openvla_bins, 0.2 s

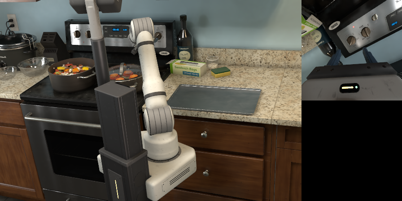R -2 -365 2375, 34 -19 92, -85 -47 21, 70. Base. Camera 923, -10 -90 -43

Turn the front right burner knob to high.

126 128 123 125 129 123 161 128 128 128
